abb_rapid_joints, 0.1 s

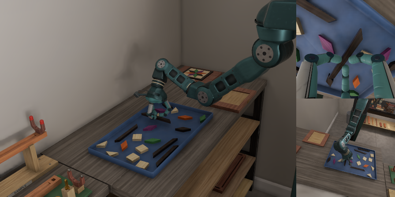R joints 11 40 70 43 -113 96, 577 -26 41, 0 0 -100, 0 -100 0, 19, tips 0 -20 136, 15 9 136, -15 9 136. Torso joints 664. Base. Camera -191 1090 791, 53 -73 -43, -82 -57 -5
MoveAbsJ [11.1,40.5,70.4,43.2,-112.7,95.5], vmax, fine, tool0;
g_MoveTo 19.5;
Set_thumb [0.0,-19.8,136.2];
Set_index [15.0,8.7,136.1];
Set_middle [-14.7,8.5,136.0];
Set_torso [663.7];
Set_base [0.0,0.0,0.0];

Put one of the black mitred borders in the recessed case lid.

MoveAbsJ [12.2,41.6,71.2,43.3,-113.4,98.0], vmax, fine, tool0;
g_MoveTo 16.6;
Set_thumb [0.0,-18.1,135.6];
Set_index [14.1,8.3,135.5];
Set_middle [-13.4,7.7,134.9];
Set_base [-0.1,0.0,0.0];
